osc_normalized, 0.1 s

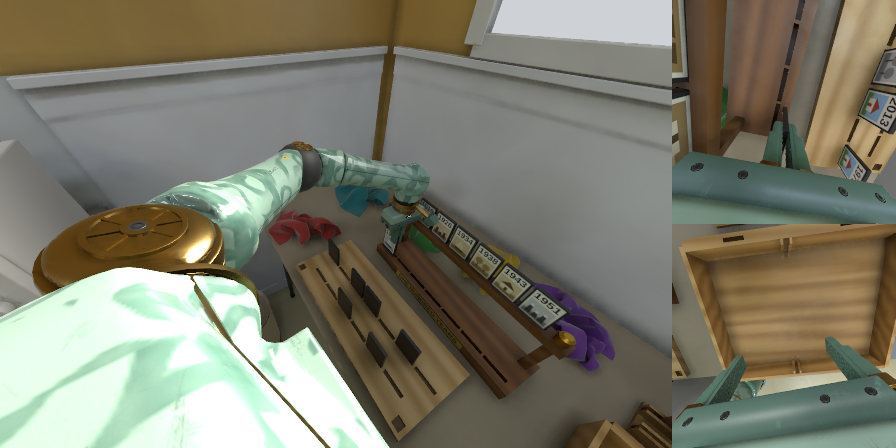R 352 -355 981, 1 0 -100, 1 -100 0, 110. L 558 348 882, -1 -1 -100, -98 18 1, 7. Base. Camera 108 66 1405, 45 58 -68, 79 -61 0

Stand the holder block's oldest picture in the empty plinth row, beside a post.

[0.000, 0.000, 0.000, 0.000, 0.000, 0.000, -0.99, 0.035, -0.004, -0.012, 0.002, -0.019, -0.012, 1.00, 0.000, 0.000, 0.000]
